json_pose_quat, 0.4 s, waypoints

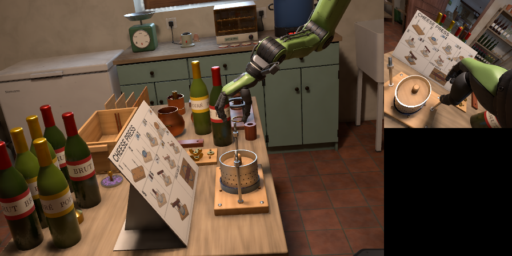R 421 -364 971, 12 -1 -99, 78 -62 10, 42, tips 15 18 124, 21 75 126, 4 76 126, -13 76 122. Base. Camera 1163 506 1408, -52 -77 -37, -80 59 -12
{"arm": {"position": [0.421, -0.364, 0.971], "rotation": [0.033, 0.898, 0.435, 0.052], "gripper": 0.042, "thumb": [0.015, 0.018, 0.124], "index": [0.021, 0.075, 0.126], "middle": [0.004, 0.076, 0.126], "ring": [-0.013, 0.076, 0.122]}, "base": [0.000, 0.000, 0.000]}

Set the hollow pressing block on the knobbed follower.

{"arm": {"position": [0.349, -0.421, 0.951], "rotation": [0.034, 0.930, 0.366, 0.008], "index": [0.021, 0.076, 0.125], "middle": [0.004, 0.076, 0.125]}}
